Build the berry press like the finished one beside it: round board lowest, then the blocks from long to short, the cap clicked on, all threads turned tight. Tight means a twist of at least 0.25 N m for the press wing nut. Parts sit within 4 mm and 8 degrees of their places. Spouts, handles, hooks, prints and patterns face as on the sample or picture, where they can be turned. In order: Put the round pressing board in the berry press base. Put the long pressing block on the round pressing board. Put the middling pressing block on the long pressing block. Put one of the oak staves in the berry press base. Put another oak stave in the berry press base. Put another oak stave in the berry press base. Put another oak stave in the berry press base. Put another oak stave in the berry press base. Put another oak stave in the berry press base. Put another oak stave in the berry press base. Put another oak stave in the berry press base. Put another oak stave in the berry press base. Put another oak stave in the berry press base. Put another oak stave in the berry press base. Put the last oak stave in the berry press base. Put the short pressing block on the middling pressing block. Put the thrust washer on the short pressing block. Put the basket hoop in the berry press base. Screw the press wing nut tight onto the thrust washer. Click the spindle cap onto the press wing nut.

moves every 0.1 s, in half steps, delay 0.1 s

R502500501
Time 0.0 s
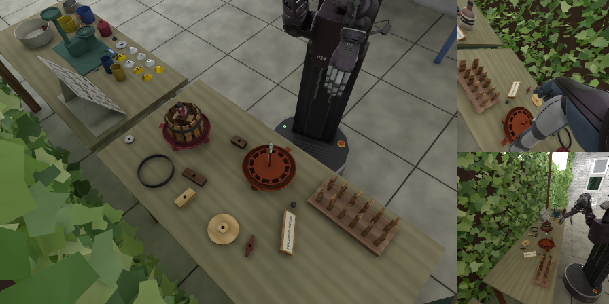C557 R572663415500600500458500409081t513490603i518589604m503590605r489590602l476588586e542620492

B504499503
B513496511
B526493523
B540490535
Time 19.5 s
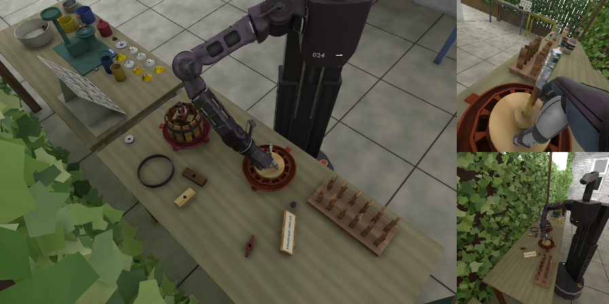C557 R521743397526593527571501430045t512501604i513578605m505538558r492534551l482533547e459658434

R461462488m500499503l500500501
R467470490l500500501
R482482494m500500501r500500502
Rm500500501l500500501
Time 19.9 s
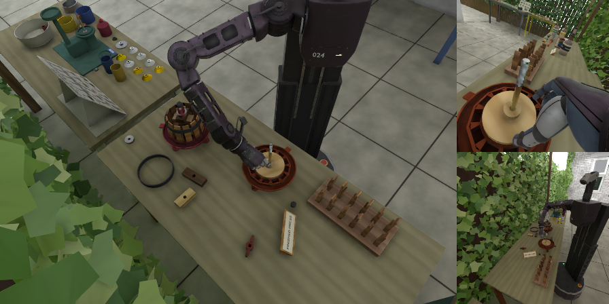C557 R513736395526593527571500430045t512500605i513578606m505537562r492534555l481534548e456654439

hold
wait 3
R503502500
hold
hold
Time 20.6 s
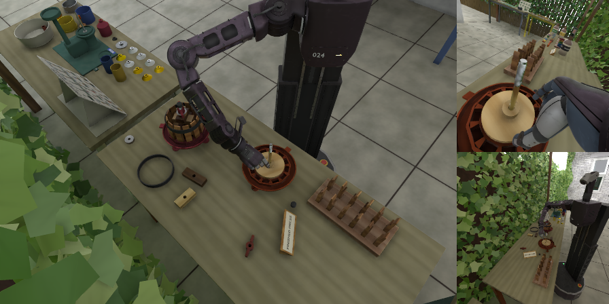C557 R513736394526593527571501430045t512500605i513578606m505537562r492533556l481534549e456653440

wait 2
Rt500498500i502503500m499501510
Rt500494500i505507500m499508527
Rt500491499i505508499m499532539
Rt500492499i505507499m501550532
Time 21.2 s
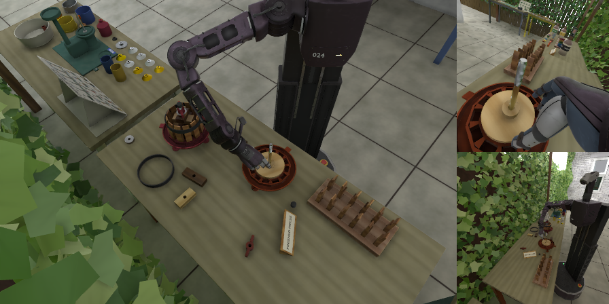C557 R513736394526593527571501430053t512496605i516584606m504539581r492533556l481534549e456654439

Rm501539516
Rm501524502
Rm500510499
hold
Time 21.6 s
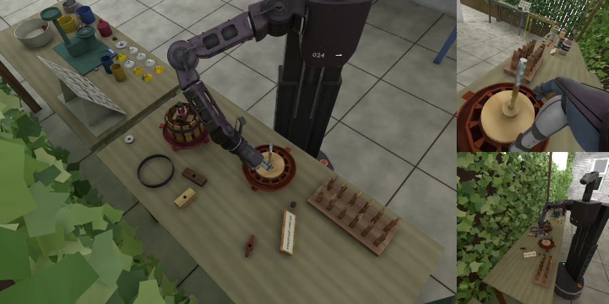C557 R513736394526593527571501430081t512490603i519589604m505585606r492533556l481534549e456654439

Rm500503500
Rt500503501i500497501m500497500l501499501
R485492496502506501500t500516501i500486501m500488500
R462484491500518503500t500515501m500488500
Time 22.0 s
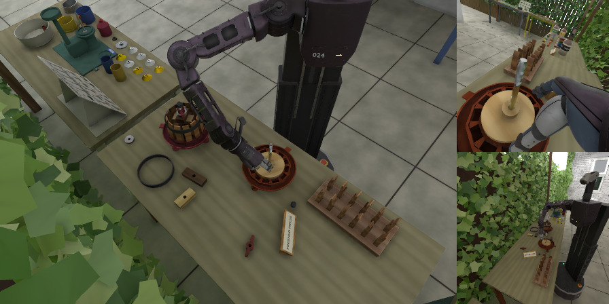C557 R512736394526592527571501430081t512491604i519587605m505587605r492533556l482533550e456654439

R432486490502538504500t500512500i500489500m500488500
R406494493504556505500t500499500i500502500m500498500
R392506500505568506500t500502500i501500500m500499500
R388516504508572506500t500506500i500499500m500499500
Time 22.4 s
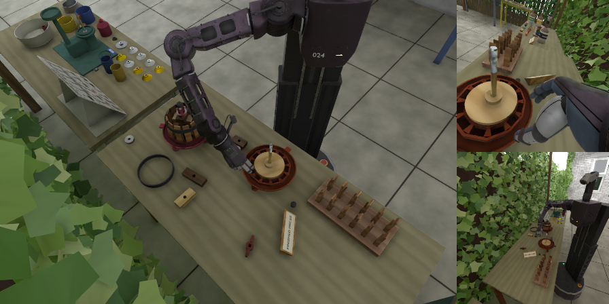C557 R497734392531593521548504412060t512504605i519576606m505576605r492533556l482533550e453650447

R384528509509574505500t501513499i500494500m500495500r500500498l500500498
R386536513509572505500t501517498i499492500m500492499r500500497
R387542516509572505500t500497500i500498500m500498500r500500499l500500499
R389548516508572503500r500500501l500500501
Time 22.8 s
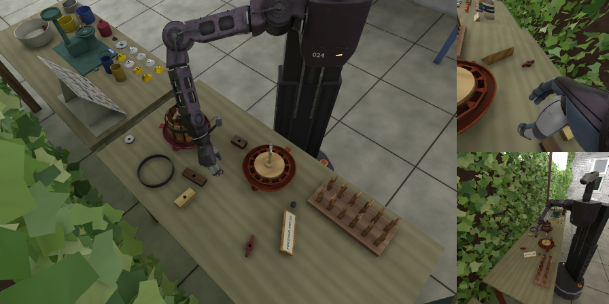C557 R473740394536593509498511401040t513518604i519570606m505570605r492533554l482533548e452647455

R394556516509570502500
R398564517507566501500
R423564511506550499500
R455560509503528500500
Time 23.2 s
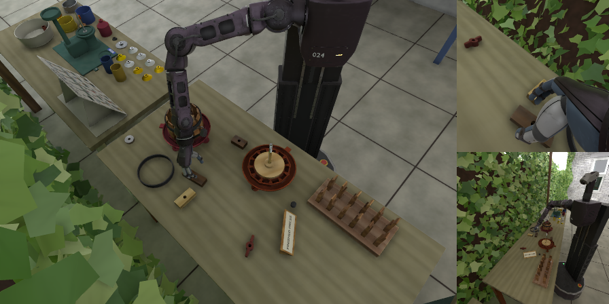C557 R451752396537593497452516414052t512508605i520572606m505572605r492533555l482533550e453652456

R483540502502510501500
R498520503
hold
hold
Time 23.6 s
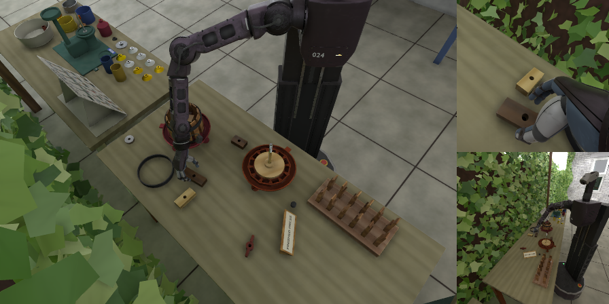C557 R447759397537593495446517418052t512507605i520572606m505572605r492533555l482533550e455660456

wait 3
R504498498
R504496498
hold
hold
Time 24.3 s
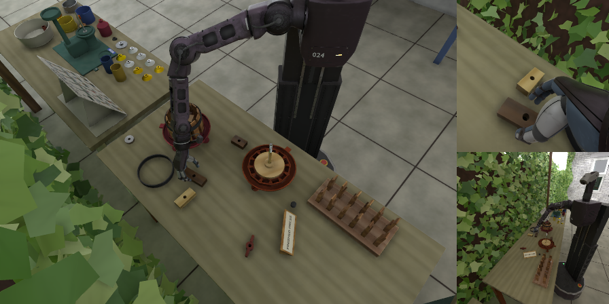C557 R448759397537593495446517418052t512507605i520572606m505572605r492533555l482533550e455660456

R501518496t500502500i500499500m500498500
R501536496500502500500t500504500i500497500m500495500
R503542500t500504500
R502532501t500504500i500497500m500495500
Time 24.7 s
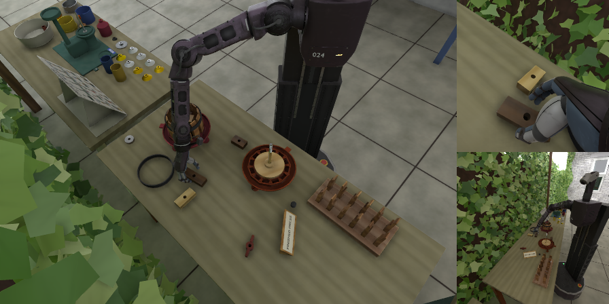C557 R447762396537593495446517418049t513509605i520571606m505570605r492533555l482533550e456664455

R503518500t500504500i500496500m500495500
Rt500504500i500495500m500495500
Rt500504500i500495500m500495500
Rt500504500i500494500m500495500
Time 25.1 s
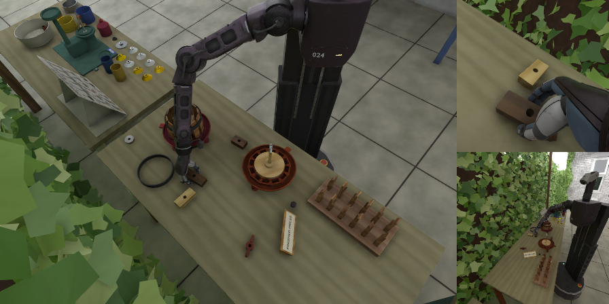C557 R447767396537593495445517418039t513514605i520566606m505564605r492533555l482533550e458669455

Rt500501500i500494500m500497500
Rt500499500i500493500m500500499
Rt500502499i500498499m500499499
Rt501510499i500497499m500496499
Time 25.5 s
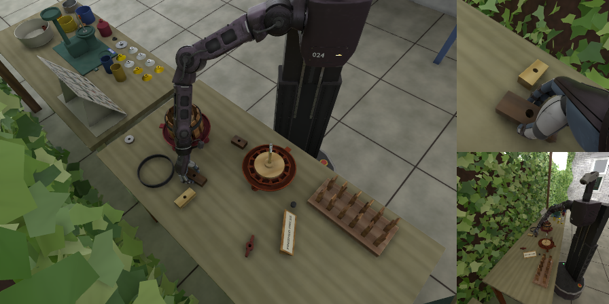C557 R447767396537593495445517418034t513513605i520560606m505561605r492533555l482533550e458669455

R503496500t501518496i499494498m500493498r500500498l501501498
R503486500t502521496i499491498m500491498
R506470499500498500500r500500497
R524448498500490500500i499490498m500490497l500500498
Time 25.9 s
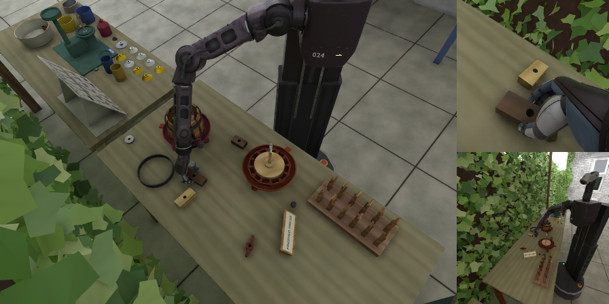C557 R447766397537593495445517418031t513516604i520560605m505561605r492533554l482533548e458668455

R545428497500480500500t501518496r500500498
R568412497500462500500r500500498l500500498
R588404497501446498500
R598406500503432500500r500500498l500500498
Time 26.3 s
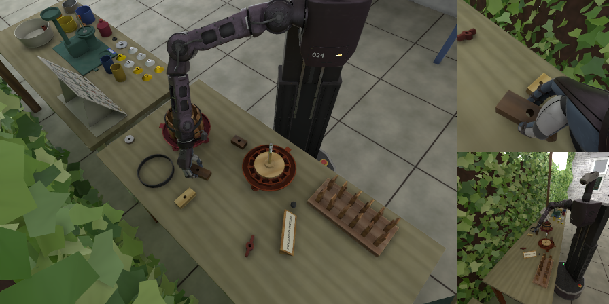C557 R455753396537593500457516411031t513517605i520560606m505560605r492533551l482534546e453654455

R602408498502424501500
R598414497502418501500r500501498l500501498
R592422495501418498500
R586430496501416498500
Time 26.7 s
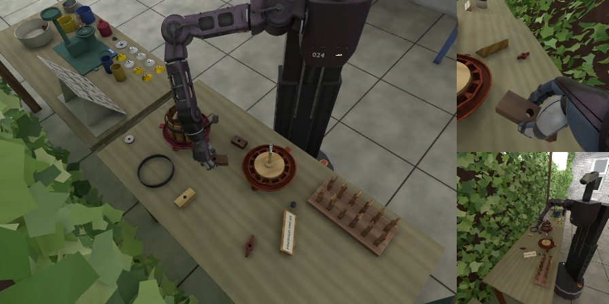C557 R473735397532593518505517402031t513517605i520560606m505560605r492533549l482534544e451644459

R581438497501416498500
R575444498500418500500r500501499
R572448498500418500500
R570452498501420498500
